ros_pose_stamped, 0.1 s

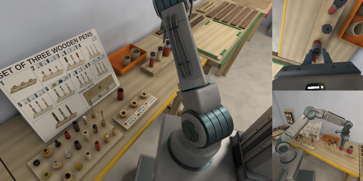R 216 -585 983, 0 -1 -100, 100 3 0, 33. Base. Camera 216 312 1495, 12 -67 -73, -97 -23 5
pose: {position: {x: 0.2162, y: -0.5850, z: 0.9833}, orientation: {x: 0.697, y: 0.717, z: -0.001, w: 0.003}}
gripper: {position: 0.0330}
base: {forward: 0.0000, left: 0.0000, turn_left: 0.000}

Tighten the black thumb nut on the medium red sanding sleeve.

pose: {position: {x: 0.2157, y: -0.5854, z: 0.9820}, orientation: {x: 0.689, y: 0.725, z: -0.001, w: 0.002}}
gripper: {position: 0.0400}
base: {forward: -0.0001, left: 0.0000, turn_left: 0.000}
